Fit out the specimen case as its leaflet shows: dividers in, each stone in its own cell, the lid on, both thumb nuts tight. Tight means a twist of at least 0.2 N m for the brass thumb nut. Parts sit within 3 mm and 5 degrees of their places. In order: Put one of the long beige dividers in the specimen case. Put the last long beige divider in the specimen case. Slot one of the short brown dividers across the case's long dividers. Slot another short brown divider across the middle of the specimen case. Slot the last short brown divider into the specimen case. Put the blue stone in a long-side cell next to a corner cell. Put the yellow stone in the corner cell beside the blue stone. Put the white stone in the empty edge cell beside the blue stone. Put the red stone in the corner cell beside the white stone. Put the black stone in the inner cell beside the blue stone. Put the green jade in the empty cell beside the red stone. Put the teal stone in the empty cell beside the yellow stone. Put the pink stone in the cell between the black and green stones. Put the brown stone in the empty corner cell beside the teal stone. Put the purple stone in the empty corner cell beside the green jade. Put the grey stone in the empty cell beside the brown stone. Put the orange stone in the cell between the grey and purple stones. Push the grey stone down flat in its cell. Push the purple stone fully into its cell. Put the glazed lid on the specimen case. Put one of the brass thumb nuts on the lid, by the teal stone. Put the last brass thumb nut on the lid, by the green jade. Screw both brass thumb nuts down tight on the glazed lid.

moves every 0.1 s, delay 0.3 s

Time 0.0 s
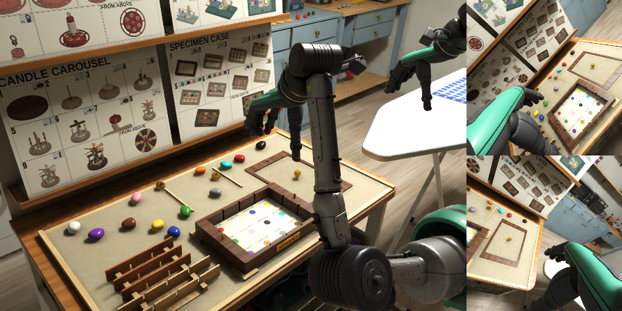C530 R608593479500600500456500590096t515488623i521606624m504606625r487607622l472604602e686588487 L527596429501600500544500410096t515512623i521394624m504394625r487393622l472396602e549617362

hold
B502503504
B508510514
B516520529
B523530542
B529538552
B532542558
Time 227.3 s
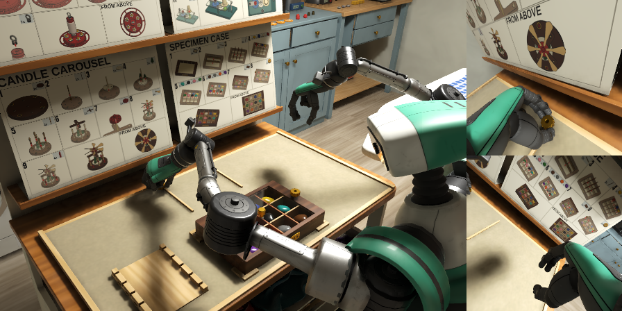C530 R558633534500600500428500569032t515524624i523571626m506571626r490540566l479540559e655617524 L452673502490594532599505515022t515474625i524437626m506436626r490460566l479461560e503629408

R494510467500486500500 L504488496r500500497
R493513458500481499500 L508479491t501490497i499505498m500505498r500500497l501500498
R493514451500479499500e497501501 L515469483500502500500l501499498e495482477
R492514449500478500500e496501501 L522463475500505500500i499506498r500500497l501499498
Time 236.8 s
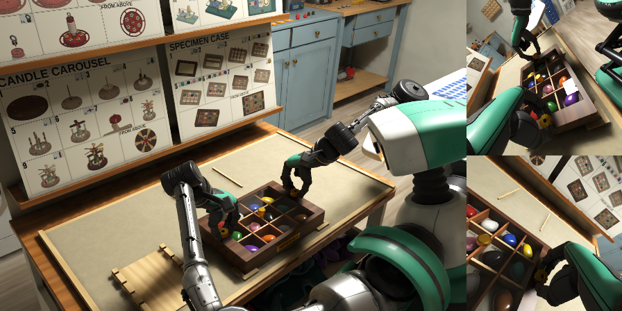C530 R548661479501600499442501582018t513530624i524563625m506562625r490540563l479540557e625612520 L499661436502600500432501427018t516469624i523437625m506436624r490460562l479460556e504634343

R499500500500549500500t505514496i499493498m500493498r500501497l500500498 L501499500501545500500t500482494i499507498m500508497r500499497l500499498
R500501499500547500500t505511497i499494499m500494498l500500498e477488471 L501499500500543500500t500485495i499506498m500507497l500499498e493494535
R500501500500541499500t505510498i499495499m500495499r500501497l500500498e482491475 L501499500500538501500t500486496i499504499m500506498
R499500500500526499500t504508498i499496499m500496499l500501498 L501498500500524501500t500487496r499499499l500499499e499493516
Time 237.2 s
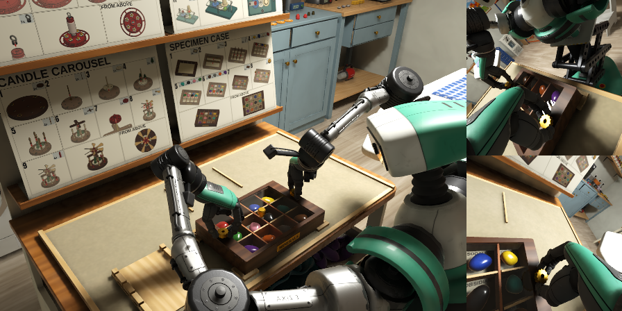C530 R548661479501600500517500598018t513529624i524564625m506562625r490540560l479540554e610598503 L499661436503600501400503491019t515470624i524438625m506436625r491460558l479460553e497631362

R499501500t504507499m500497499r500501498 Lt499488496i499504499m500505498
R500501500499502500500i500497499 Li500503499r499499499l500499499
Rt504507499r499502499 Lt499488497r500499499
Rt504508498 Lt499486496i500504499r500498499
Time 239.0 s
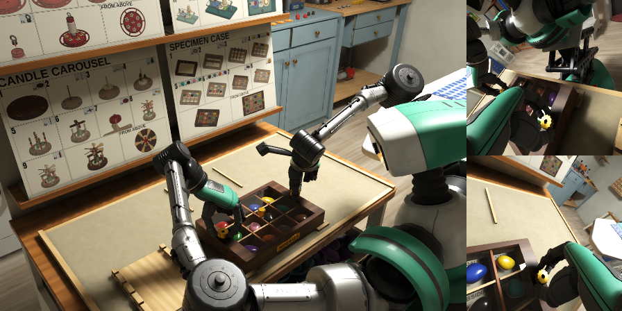C530 R548661479502600500499500600026t515525624i524567625m506566626r489543556l478541551e616595505 L499660437502600499405501469025t515474624i524435625m506433625r490457556l478458551e499631354

R501498500500444500500m500502500e545526531 L500500500500442501500i500498500r500502506l500502505
R501499501500444500500r500498506l500498505 L500499499500442501500r500502504l500502504
R501499501500445501500r500499503e537533523 L501499500500442501500t500501500i500498500r500502506l501501506
R501500502499446501500r501497504 L500499500500443501500i500499500r500501505
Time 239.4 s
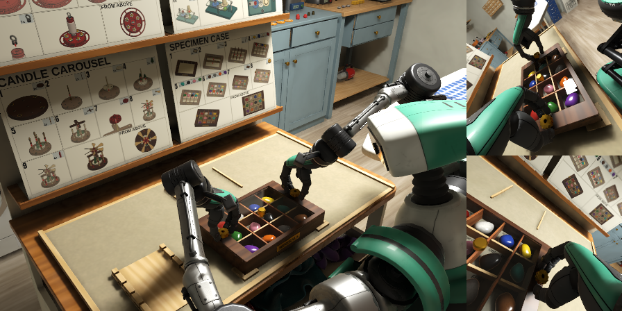C530 R548661478502600500427501568029t515524624i524569625m506568626r490542557l478541552e633603517 L499661437503600499458500409027t515474624i524433625m506432625r490458557l478459551e507634338

R500499502499446501500r501498503l501500502 L500499500500445501500m500499500l501500504
R499500502499446500500e502537512 L499499500500445501500i500499501
R499500501499446500500r500500502l501500502 L499499500499443501500r500500501e485483526
R499501501499445499500 L499499501499442501500r500500501
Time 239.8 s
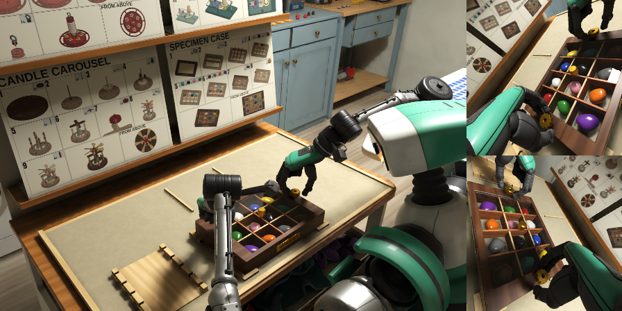C530 R548661478502600501400502496030t515524624i524569625m506569626r490540562l478539556e645616524 L499660436503600499536498407029t515475624i524431625m506431625r490460564l479461558e510635333

R499500500499444499500l500500502 L500498500499443502500e480473547
R500502500499445499500r500501501 L500500500498444501500
R499500500499448499500 L499499500498447501500e489470550
R500500499499463499500 L500499500498462501500e497471536
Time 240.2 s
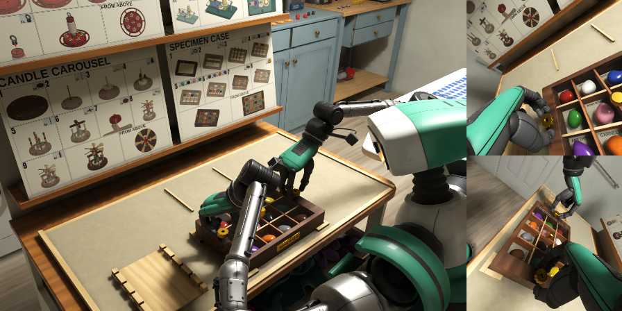C530 R548661479501600502432502427030t515524624i524569625m506569626r491539565l479539558e637626527 L500660437504600501592497462030t515475624i524430626m506430625r490460566l479461559e503628347

R500500499499482499500 L499498499498482502500
L501497499
hold
hold
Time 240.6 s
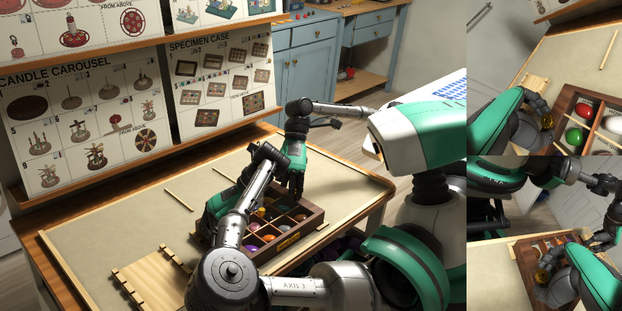C530 R547661479501600500488500401030t515524624i524569625m506569626r491540565l479539560e624631525 L499661437502600501597498523030t515475624i524430626m506430625r490460566l479461559e501618361

R500500500
R500499500500501500500t500503500i499496500m500495500 L499500501500501500500t500497501i500505500m500503501
R500499499500504500500t500504500i499495500m500494500 L499500501500504500500t500496501i500506500m500504501
R500499499500508500500t500504500 L499501502500508500500t500495500m500505500
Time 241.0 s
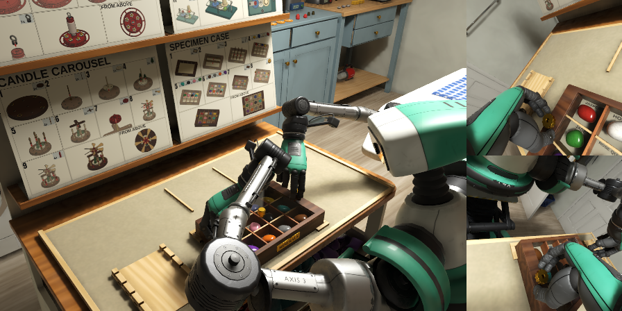C530 R548661479501600500489500401030t515524624i524569625m506569626r491540565l479539560e624631525 L499660436502600500597498524030t515475624i524430626m506430625r490460566l479461559e501618361

R500499500500514500500t500504500m500499499 L500501501500514500500t501495499i500502499m500502499
R500499500500521500500t501506499i500497499m500496498l500500499 L500501500500521500500t501488496i499504498m500504497r500500497l500500498
R500499500500533500500t502517495i499491497m499490496r499501498l500500497e528492506 L500500499501533499500m500503498
R500499500500543501500t503523492i498487496m499486495r500500497l501500497 L500500500501544499500t501485495i499506498m500505498r500500497l501500497
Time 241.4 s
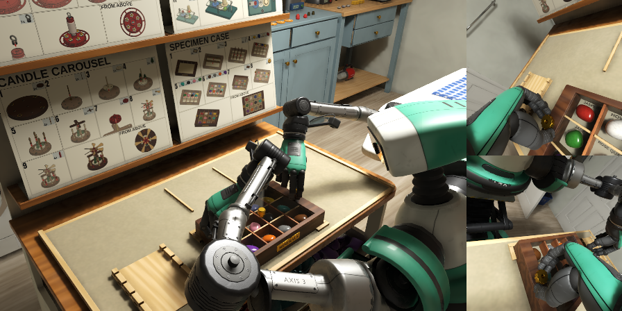C530 R548661478501600500481500402023t515527624i523565625m506565626r491540565l479539560e627631525 L499661437502600500599498516023t514473625i524436626m506435626r490460566l479461559e501619359

R500499500500550501500t503521493i498489497m499489496 L500500499501552500500t501478492i499509497m500508497r500500497
R500499500500553501500i498488497m500489496r500500497l501501497e530478499 L499500500501555500500t502473490i498512496m500511496r500500497l501499498
R500498499500553500500t502518494i499490497m500491496r500500497 L499500500501555500500r500500497l500500498
R500499499499553500500t501514496i499492498m500493498 L499500500502555500500i498513496r500500497l500500498
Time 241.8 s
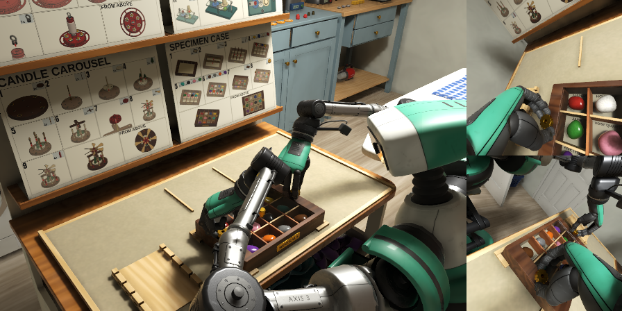C530 R548661478501600501443501418018t515530624i524564625m506563625r490540564l479539557e636628527 L499661437503600499597497475020t516471624i523436625m506436624r490460563l479461557e503624349

R500499499499554500500t501511497i499494498m500494498r500500497l500500498 L499500500502555499500t501475491i499512497l500500498
R500499499500555500500t501509498i499495499m500495499l500500498e486468488 L499500500502556499500t501477492i499510497m500508497r500499497l500499498
R499499499500555500500t501506499i499496499m500496499r500501497 L499500500501557499500t500479493i499509497m500507497l500499498
R499500499500555500500t502505499i499497499m500497499l500501499e464465477 L499500500501557499500t500482494i498508498m500506498l500499498e489491517
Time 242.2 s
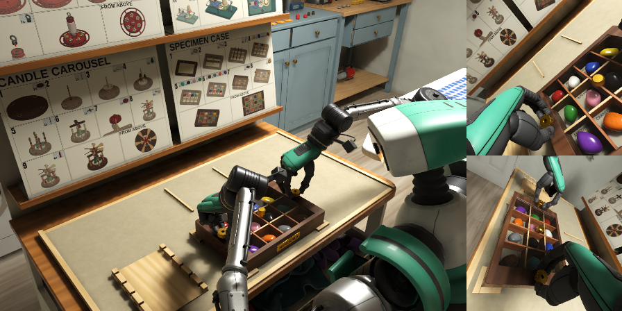C530 R548661478502600500402502479018t514529624i524563625m506563625r490540561l479540554e644619525 L499661437502600499551498414019t516470624i523437624m506437624r490460560l479460555e509634334

R499500499500556499500t502503499i499498499m500497499r499502500 L499500501502557499500t500484495i499507498m500505498r500499499
R500500499500556499500t503503499i499499499m500498499r499501501l500500501 L499500501502557499500t500485496l500499499
R500501499500556499500t503502500r500500503l500499502e454480467 L500500501501557499500t499487496i499506498m500505498r499499499
R500501499500556498500t503505499i500498500m500497499 L500500501501557499500t499488497m500505499r499499499e481488546
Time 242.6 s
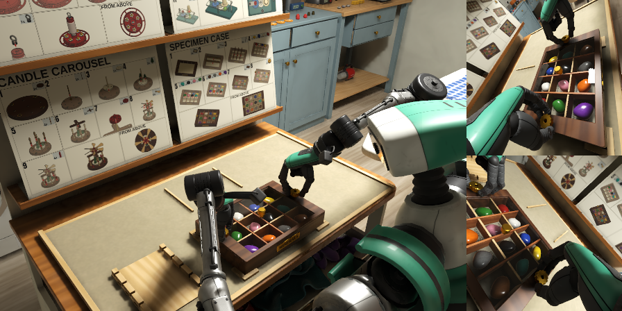C530 R547661479500600499422501562020t513528624i524563625m506563626r491541557l479541552e631603517 L499661437502600499465499406019t515470624i524437625m506436624r490459557l478459552e506632339

R500500499500556498500t502510498i500496499m500495498r500500501 L500499501501557499500m500504499r499498499
R501501499500554498500t502515496i499494498m500493497r500501498l500501499 L500499501500555500500
R501501499500549498500t502513496i499494498l501501498e473496474 L500500502500550500500m500505498e490492543
R501501499500541498500t502512497i499495499m500493498r500501497e482491474 L500499502500542500500
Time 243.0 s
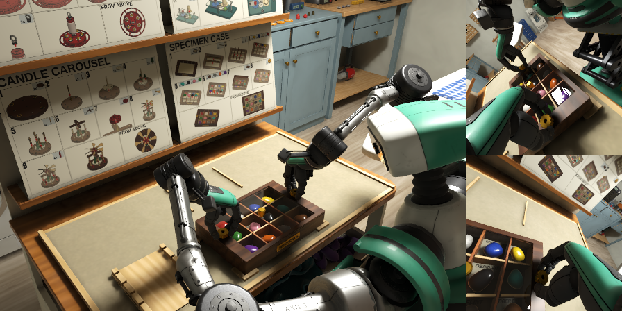C530 R547661479500600500490500599021t515528624i524563625m506564626r490541560l478540554e614597505 L499661437502600500408502460020t515470624i524436625m506435625r490458556l478458551e499628356

R500500498500525499500l500501498 L501499501500525500500
Rt502513497i499494499m500493498 L501499501499510500500
Rt502511497m500492497r499501499 L501499501
Rt502509498m500493498
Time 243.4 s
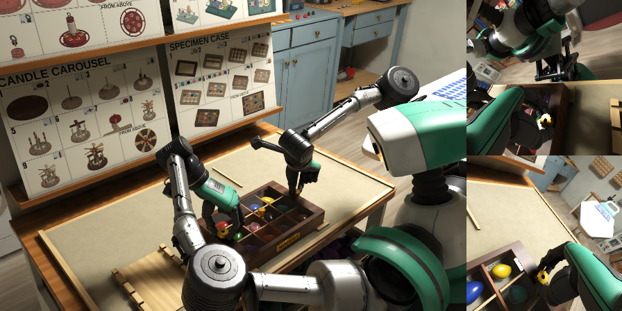C530 R547661479500600501547499588019t515529624i524563625m506564625r490542558l479541552e606595497 L499661437502600501402502519020t515470624i524436625m506435625r489457556l478458551e497626368

R501501499499498500500t501506499i499496499m500495499r500500499 L501499501500498500500t499492498i499505499m500504499
R501501499500494500500t500502500i500499500m500499500r501500500 L501499501500494500500t500498500i500501500m500501500
R500500499500486499500t499500500i500501500m500501500 L501499501500486500500t500501500i500499500m500499500
R500500499500473499500t500499500i500502500m500502500 L501500501499472500500t500501500i500499500m500499500
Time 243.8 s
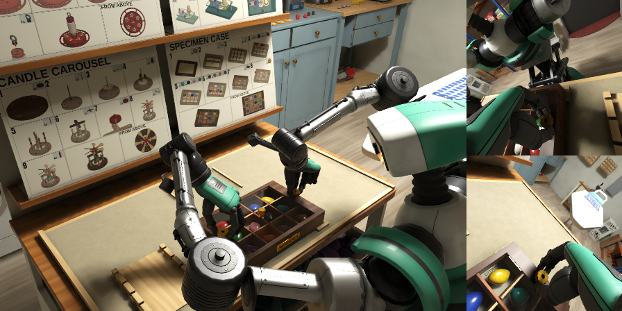C530 R547660479501600501554499584019t515529624i524563626m506564626r490543556l478542551e605595496 L499661437502600500404502527020t515470624i524436625m506435625r489457556l478458551e497626370

R500500499499460500500t499498500i500502500m500502500e521496515 L501500500499460500500t500502500i500498500m500498500e506503468
R501500500499451500500t500497500i500502500m500502500 L500500499500450500500t500502500i500498500m500497500
R501498499500446501500t500496500i500503500m500503500 L501499499500445500500t500502500i500498500m500498500
R501499499500444501500t500498500i500503500m500504500r500499501l500500501e539509531 L501499499500443500500t500502500
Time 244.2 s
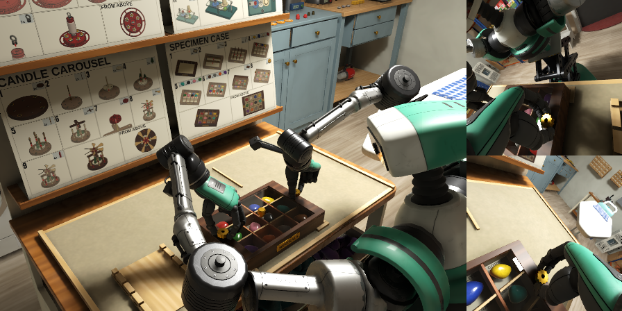C530 R547661479501600500529499596023t515528624i524565626m506566626r491543556l478542551e610594500 L499661437502600499400502499023t515472624i524434625m506434625r489457556l478458551e498627362

R501499500500444501500m500502500r499499502l500498504 L500499500500443500500m500499500r500501502l500500503
R501499501500444500500m500501499r499498506l500499503e545521532 L500499500500442500500i499499500r500502506l501502505
R501499501500444500500m500499499r499500505l501498505 L501500500500442500500r500502504l501503505
R500499501500444501500r500499503l500500503 L501500500500443501500r500502506l501502504
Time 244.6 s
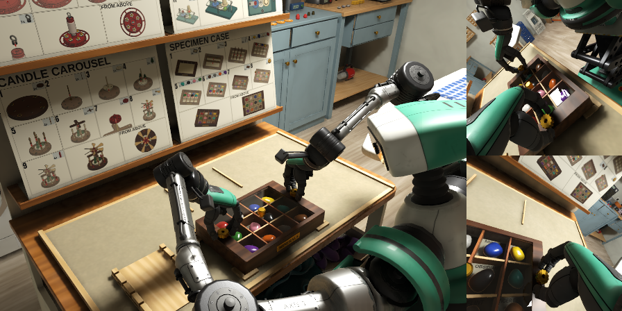C530 R547661478501600500454501589030t515524624i524569626m506570626r491542557l478542552e626597511 L499661437502600499429501429028t515475624i524432625m506432625r489457556l478458551e504631344

R501499501500445501500r500500502l500500503e534532521 L500499500500443501500r500501505l500500503
R501499502500447501500r500500502l500500502 L500499500500445501500l500500502
R500499502499448501500r500500502 L500499500500447501500l500500502
R499500502499448500500r500500502e497538513 L500499500499446501500r500500501e491485516
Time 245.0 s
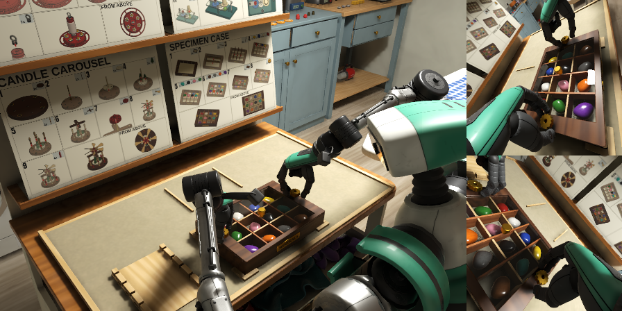C530 R547661478502600501404501529030t515524624i524569626m506569625r490541562l478540557e642610522 L499661437503600499503499400029t515475624i523431625m506431625r490460562l479461557e510635333

R499500502499446499500l501500501 L500499500499444501500
R499501501499445499500 L499499500499442501500
R499501500499444499500r500499501 L500500500498442501500e481468550
R500501499499446499500l500499501 L500499500498444501500
